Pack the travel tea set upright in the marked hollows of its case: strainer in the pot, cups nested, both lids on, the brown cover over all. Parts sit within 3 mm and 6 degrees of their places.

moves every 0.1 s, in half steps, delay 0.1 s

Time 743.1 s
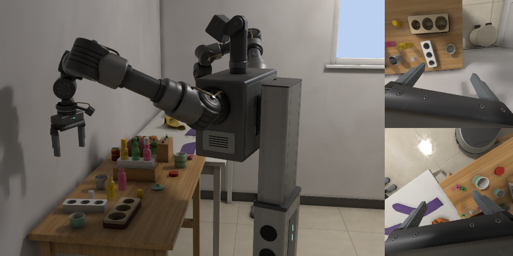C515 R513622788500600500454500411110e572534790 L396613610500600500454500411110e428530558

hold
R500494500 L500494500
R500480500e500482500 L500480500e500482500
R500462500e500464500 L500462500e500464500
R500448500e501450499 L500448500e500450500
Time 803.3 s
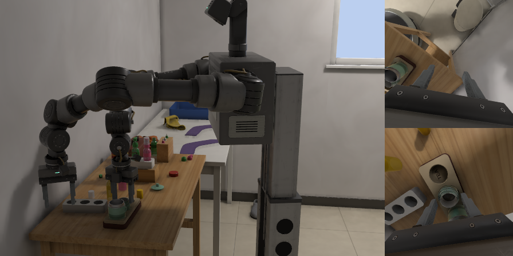C515 R436667627500600500593500463062e439569680 L395646574500600500405500469068e447549550

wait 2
R500498500
R501490501
R500474503e497474505
R498456515
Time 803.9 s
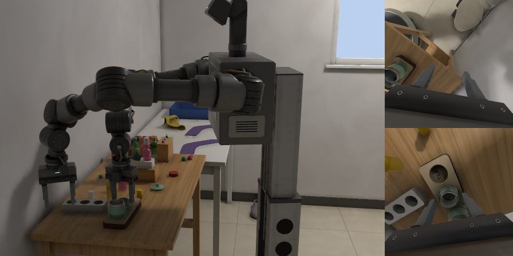C515 R436666627500600500593500463062e439568680 L395646574500600500405500469068e447549550

R492440536500498500500
R488438564
R482448591500498500500
R478460608500498500500
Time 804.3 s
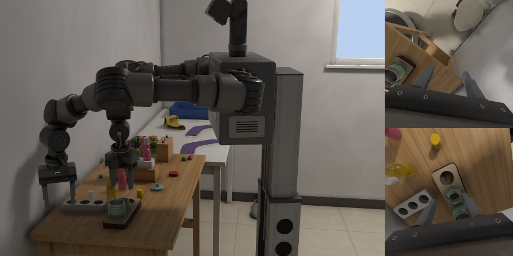C515 R435655636500600500593500463062e437560688 L395646573500600500405500469068e447549550

R475464613500496500500e498464609
R475466613500496500500e505460605
R477466612501496499500
R478464613501496499500
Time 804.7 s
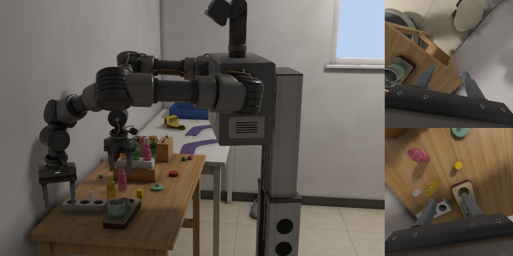C515 R430648658499600500594501466062e436553709 L395646574500600500405500469068e447550550

R478464613500496500500
R478466613500496500500
R477466615e535468600
R477466612501498499500
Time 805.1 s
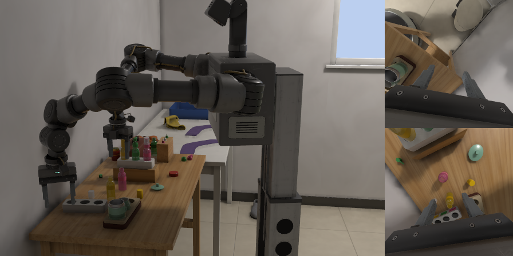C515 R426641680500600500595500468062e441547730 L395646574500600500405500469068e447550550

R475464611500496500500
R477466609
R477468612500496500500
R477472615e547482568
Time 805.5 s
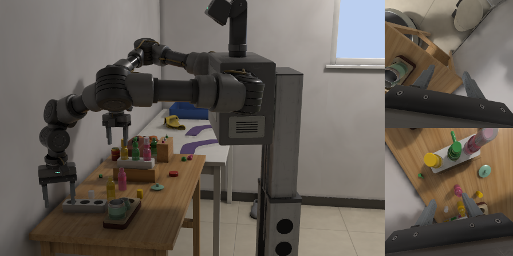C515 R421634702500600499595500470062e449542748 L395646574500600500405500469068e447550550

R475478616503496500500e545484559
R475490616503496500500e542492553
R475502616e537506547
R475516616500498500500e533514543
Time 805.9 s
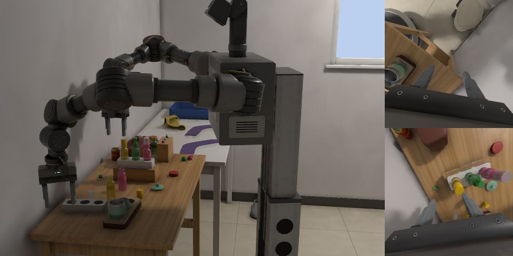C515 R416631724500600500596500473062e458539761 L395646574500600500405500469068e447550550

R477530612500496500500e525522534
R477544609e517528525
R477550606501496501500
R477552604
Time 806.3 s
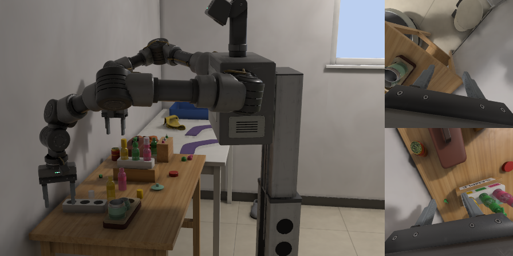C515 R412637747500600499597500475062e463543768 L395646574500600500405500469068e447550550

R480552604501496501500e502542509
R479554605e494552500
R477554606501496501500e490560495
R478556598e480554483
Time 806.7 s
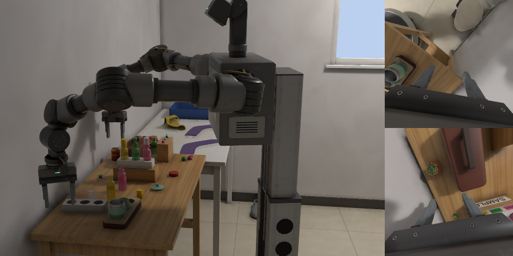C515 R408648767500600500597500477062e464551769 L395646574500600500405500469068e447550550

R481560590e472562472
R483556568501498501500e469562466
R489546542
R493530519
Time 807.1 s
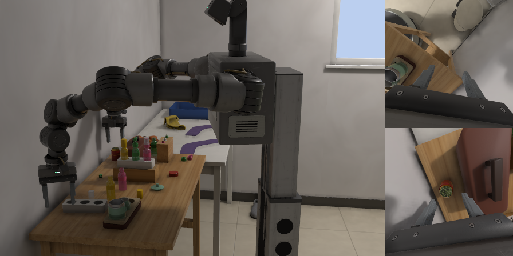C515 R404660784500600500598500479062e458566763 L395646574500600500405500469068e447550550

hold
hold
hold
hold
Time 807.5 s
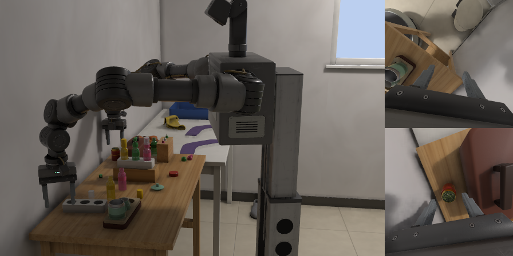C515 R404661785499600500598501479062e457567762 L395646574500600500405500469068e447549550

R499510499
R497522497
R499538499
R500546500
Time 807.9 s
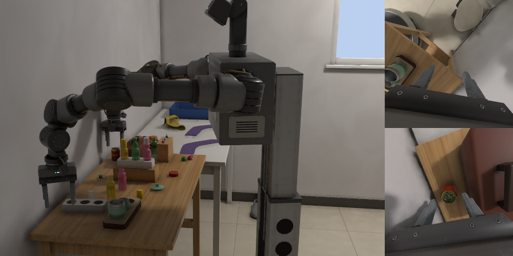C515 R403664785499600500598501479062e457569761 L395646574500600500405500469068e447549550

R500542500
R500530500
R500514500
hold
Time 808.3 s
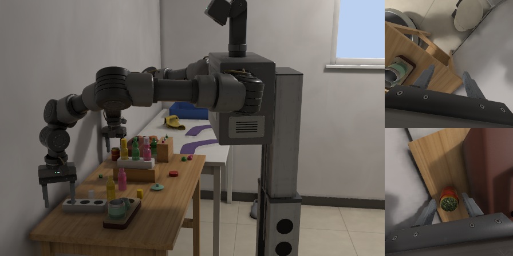C515 R403671785499600500598501479062e455576757 L395646574500600500405500469068e447549550

hold
R500500500500500500472
hold
hold
hold
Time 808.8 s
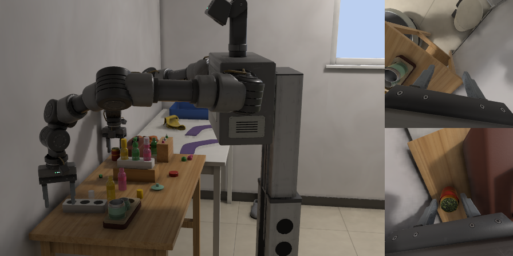C515 R403672785499600500598501479048e455576757 L395646574500600500405500469068e447549550

hold
hold
R501496499
R501482499500500500490
R502462493
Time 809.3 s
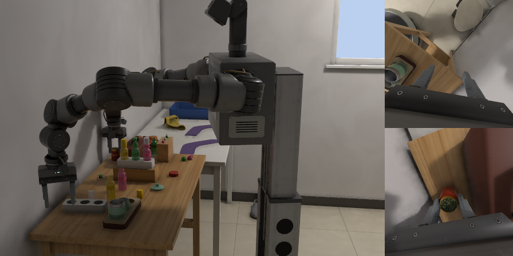C515 R403671785499600500598501479041e455576757 L395646574500600500405500469068e447549550

R506432476
R511412455
R514406431
R515414412
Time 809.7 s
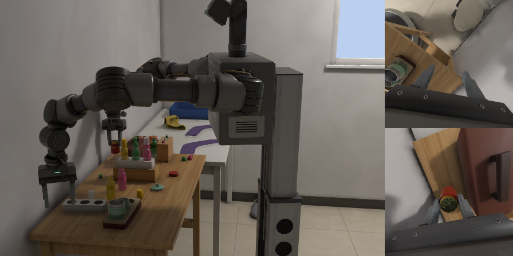C515 R405658779499600500598501479041e459566765 L395646574500600500405500469068e447549550

R513428397
R510440392500500497500e501456501
R509452387e491464490
R508458383e480460475
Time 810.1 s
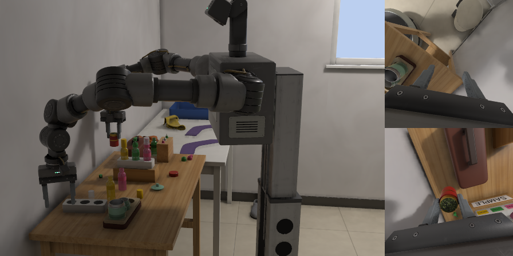C515 R407644760499600501598501479041e464555770 L395646574500600500405500469068e447549550

R505462380e475464469
R504462378e468458459
R503468380e464462451
R504478381
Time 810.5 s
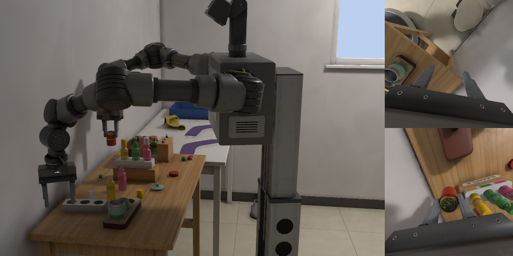C515 R408637737500600501598501479041e459548764 L395646574500600500405500469068e447549550

R505488377
R505498377
R508508377e458496433
R511512377e459490424
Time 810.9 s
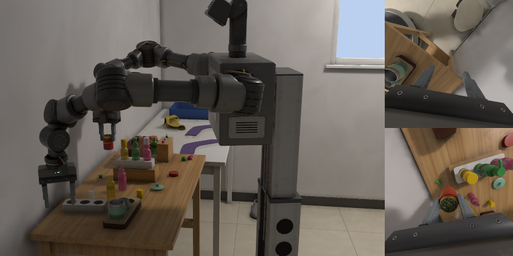C515 R408635713500600501598500479041e451545753 L395646574500600500405500469068e447550550

R515514379e461496420
R521516379e463508420
R525516381e468512422
R531516384e472510421
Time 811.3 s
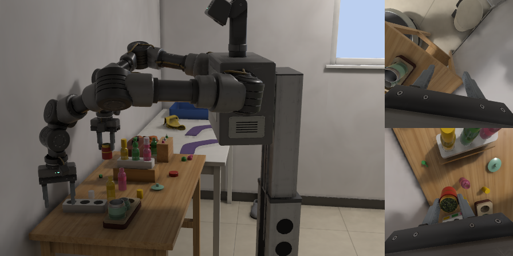C515 R412638689500600501598500479041e443545737 L395646574500600500405500469068e447550550

R540516386
R547516388
R554518393
R563524396
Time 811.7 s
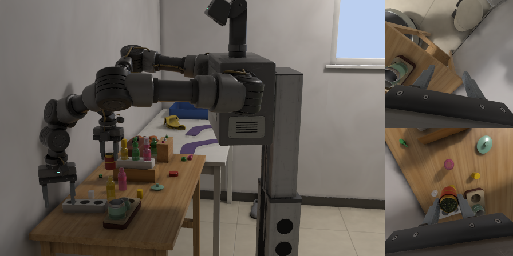C515 R419642667500600501598500479041e438547721 L395646574500600500405500469068e447550550

R568536405
R569548415e491536424
R565562429
R556566442
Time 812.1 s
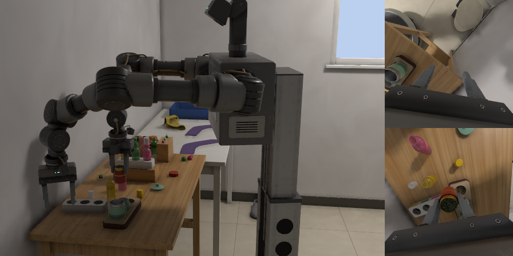C515 R432649649500600501598500479041e436554705 L395646574500600500405500469068e447549550

R539560463
R522544480
R509524495
hold
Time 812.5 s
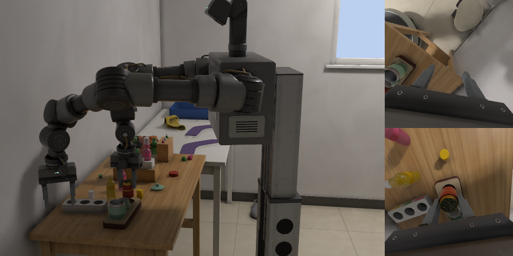C515 R439660642500600501598500479041e436563696 L395646574500600500405500469068e447549550

hold
hold
hold
R499508499
R499516499
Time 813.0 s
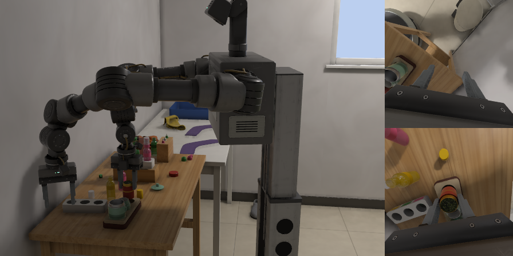C515 R439660642500600501598500479041e436564695 L395646574500600500405500469068e447549550

R500522500
R500522500
R500522500
R500524500
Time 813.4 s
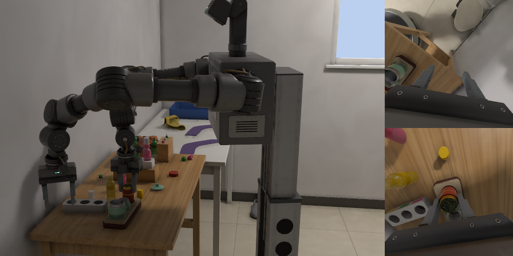C515 R439664642500600501598500479041e436567695 L395646574500600500405500469068e447549550

R500524500
R500522500499500501500
R500516500
R501508501
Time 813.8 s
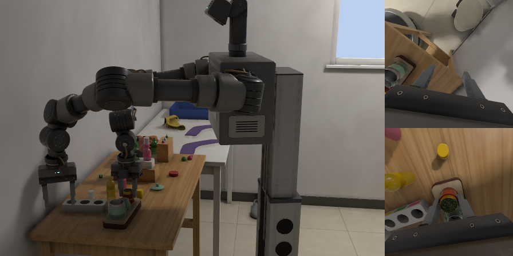C515 R439669642500600500598500479041e437571695 L395646574500600500405500469068e447549550

hold
R500500500
hold
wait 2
R500500500500500500516
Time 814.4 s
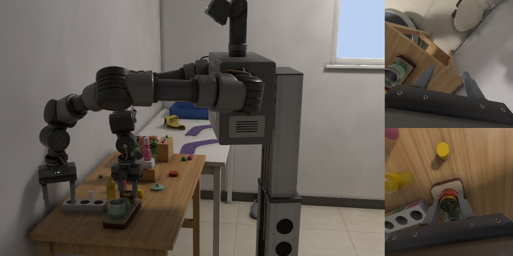C515 R439670642500600500598500479041e437571695 L395646574500600500405500469068e447549550

hold
R500498500
hold
hold
hold
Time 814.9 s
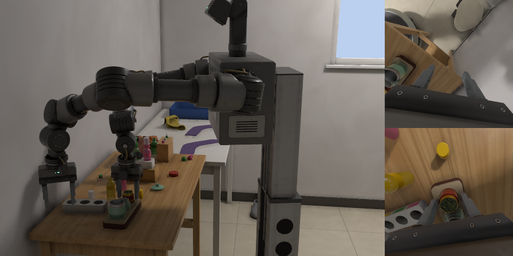C515 R439670642500600500598500479057e437571695 L395646574500600500405500469068e447549550

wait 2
R500490500
R500476500
R501454501e495460510
R505432506e494444508
R512432519
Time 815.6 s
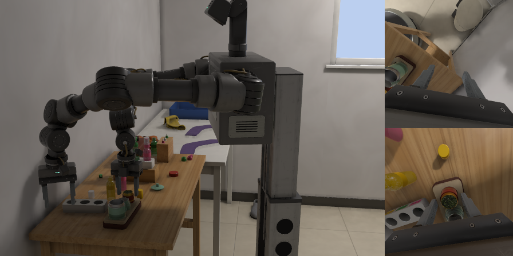C515 R439666642500600500598500479057e436568695 L395646574500600500405500469068e447549550

R521454538
R532488563
R542514583
R548532596
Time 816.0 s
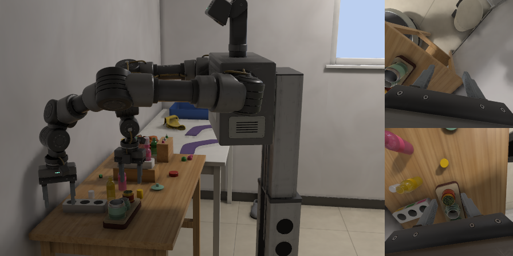C515 R442656648499600500598501479057e436560702 L395646573500600500405500469068e447550550

R551538602
R551538602e515528586
R551536599e519526585
R550536595e523530586
